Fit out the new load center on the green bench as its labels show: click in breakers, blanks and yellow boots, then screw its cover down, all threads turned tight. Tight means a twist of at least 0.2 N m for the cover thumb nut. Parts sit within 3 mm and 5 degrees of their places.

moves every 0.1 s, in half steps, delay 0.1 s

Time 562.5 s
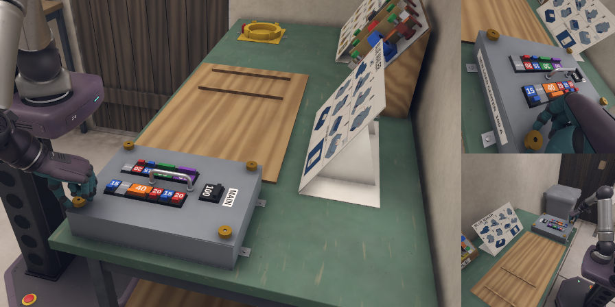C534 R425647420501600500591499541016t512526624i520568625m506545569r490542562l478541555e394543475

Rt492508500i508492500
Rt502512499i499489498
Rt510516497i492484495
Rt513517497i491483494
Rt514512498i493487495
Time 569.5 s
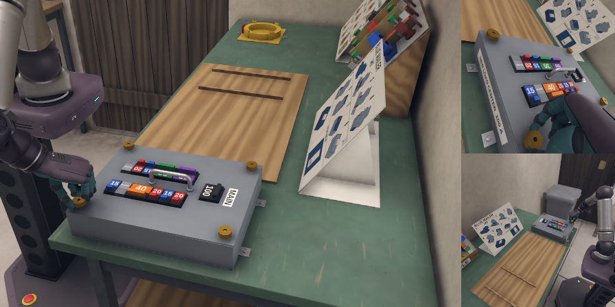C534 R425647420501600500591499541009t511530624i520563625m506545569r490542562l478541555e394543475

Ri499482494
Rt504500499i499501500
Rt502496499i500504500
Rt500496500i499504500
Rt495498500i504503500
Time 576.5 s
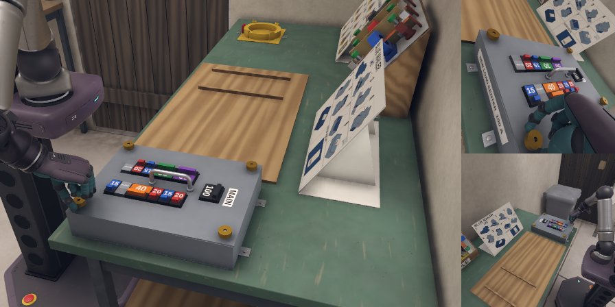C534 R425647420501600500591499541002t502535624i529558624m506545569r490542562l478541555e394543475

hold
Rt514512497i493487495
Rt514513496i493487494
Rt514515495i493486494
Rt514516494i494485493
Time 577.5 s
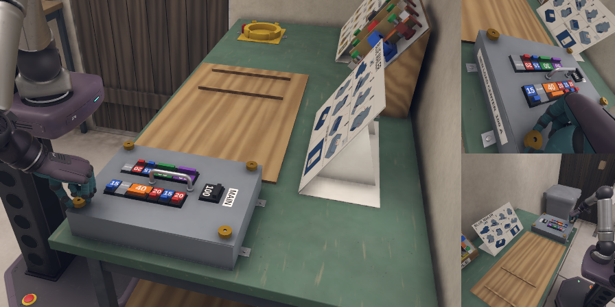C534 R425647420501600500591499541010t517529624i516564625m506545569r490542562l478541555e394543475

Rt501496500i499505500
Rt499497500i500503500
Rt492499500i506501500
Rt486503500i512497500
Rt485507500i515494500
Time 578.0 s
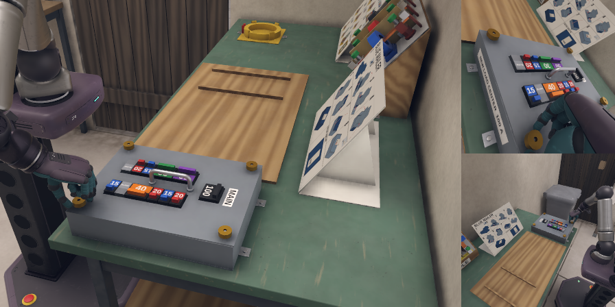C534 R425647420501600500591499541016t513526624i519568625m506545569r490542562l478541555e394543475

Rt490508500i510493500
Rt500511499i501490498
Rt509515498i493485496
Rt513517497i491483494
Rt515512498i493487495
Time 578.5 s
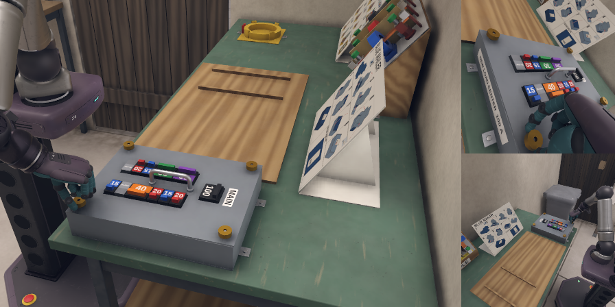C534 R425647420501600500591499541002t502535624i528559625m506545569r490542562l478541555e394543475

hold
Rt515513496i494487494
Rt515514495
Rt515516494i494485493
Ri495484493
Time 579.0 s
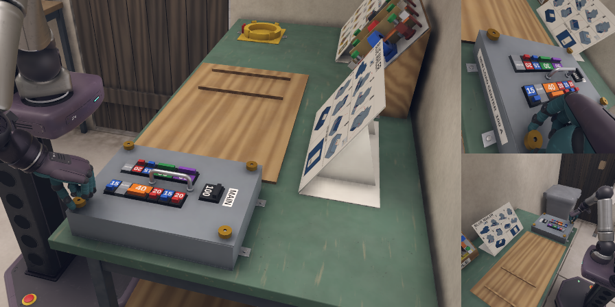C534 R425647420501600500591499541007t507531624i524562625m506545569r490542562l478541555e394543475

Rt513518493i495483493
Rt512520493
Ri499482494
Rt504500499i498502500
Rt502497499i498504500
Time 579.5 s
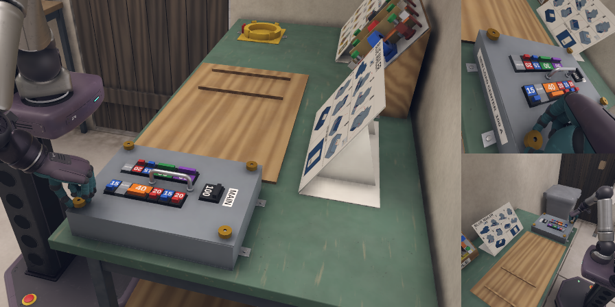C534 R425647420501600500591499541011t516529625i516564625m506545569r490542562l478541555e395543475

Rt501496500i499504500
Rt495498500i504502500
Rt488501500i510499500
Rt484505500i514495500
Rt486507500i512494500
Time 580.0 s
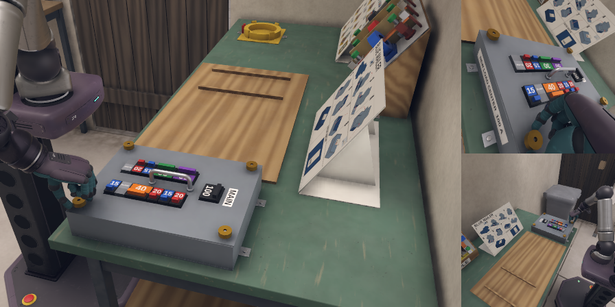C534 R425647420501600500591499541015t509526624i522567625m506545569r490542562l478541555e394543475

Rt496510500i505492499
Rt506514499i496487497
Rt513517497i492483494
Rt516512498i493486495
Ri493487495
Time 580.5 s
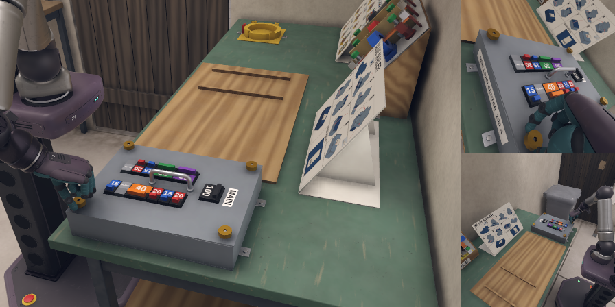C534 R425647420501600500591499541002t502535624i529559625m506545569r490542562l478541555e394543475

Rt515512497
Rt515514496i493486494
Rt514515494i493485493
Rt515517494
Rt514518493i495484493
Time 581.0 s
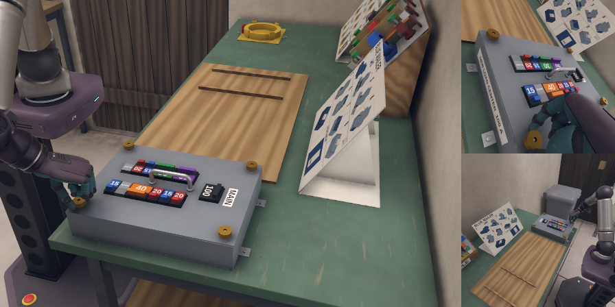C534 R425647420501600500591499541008t508530625i523562625m506545569r490542562l478541555e395543475

Ri497483494
Rt511521493
Rt505501499i497501500
Rt503498500i498503500
Rt501496499i498504499
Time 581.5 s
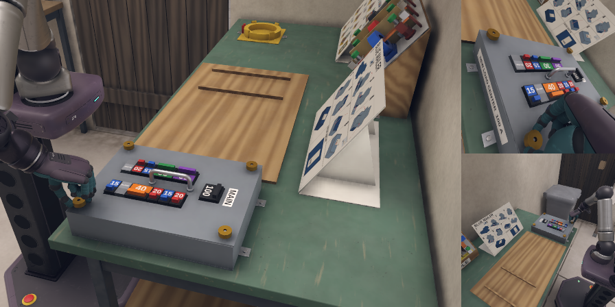C534 R425647420501600500591499541012t517528624i516565626m506545569r490542562l478541555e394543475

Rt497497499i501503499
Rt491499500i508501500
Rt485504500i513497500
Rt485507500i514493500
Rt492509500i508492500
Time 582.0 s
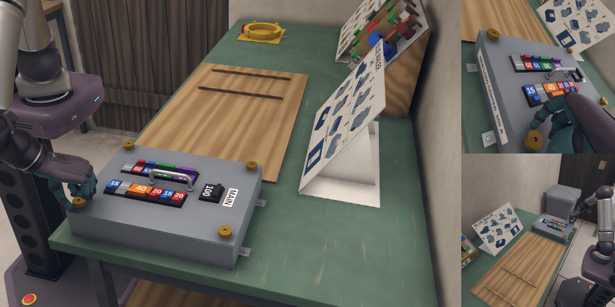C534 R425647420501600500591499541014t506527624i526567625m506545569r490542562l478541555e394543475

Rt502512499i499489498
Rt511516498i493484496
Rt513517497i491483494
Rt515512498i493487495
Rt515512497
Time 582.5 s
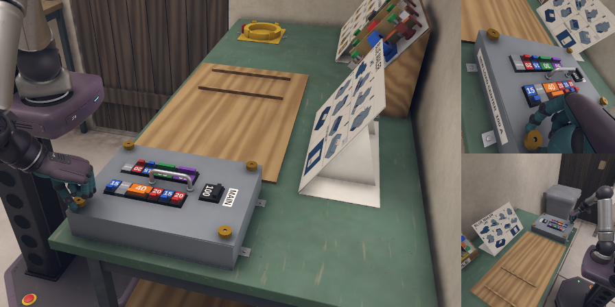C534 R425647420501600500591499541002t502535624i527559625m506545569r490542562l478541555e394543475

Rt515513496i494487494
Rt515514495
Rt515516494i493485493
hold
Rt513519493i495483493
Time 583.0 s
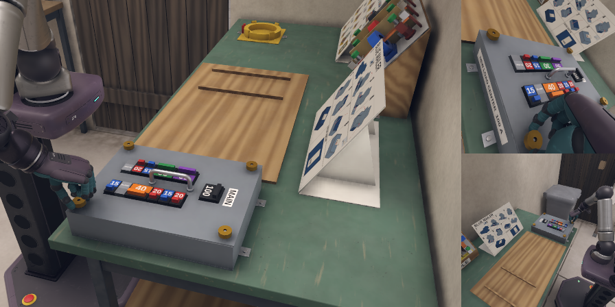C534 R425647420501600500591499541009t509530624i521563625m506545569r490542562l478541555e394543475

Rt512520493i498482494
hold
Rt504500499i499502500
Rt502496500i499504500
Rt499496500
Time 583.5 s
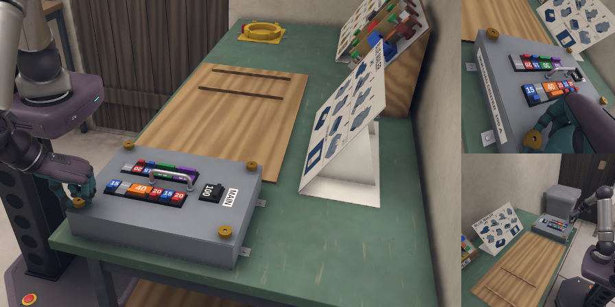C534 R425647420501600500591499541013t517528624i515566626m506545569r490542562l478541555e394543475

Rt494498500i505502500
Rt487502500i512498500
R499500502t484506500i515494500
Rt488508499i511493499
Rt498511499i502491498
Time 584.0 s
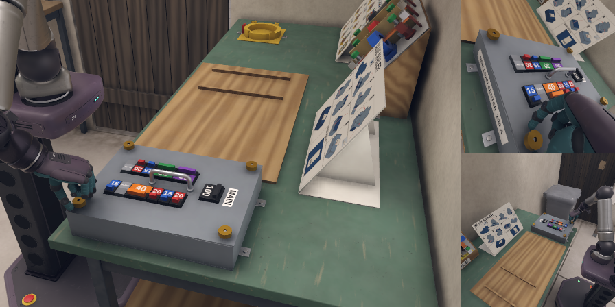C534 R425647420501600500591499541011t503529624i529565626m506545569r490542562l478541555e394543475

Rt508515498i495486496
Rt513517497i492483495
Rt515511498i493487496
Rt515511498
Rt515512497i493487494
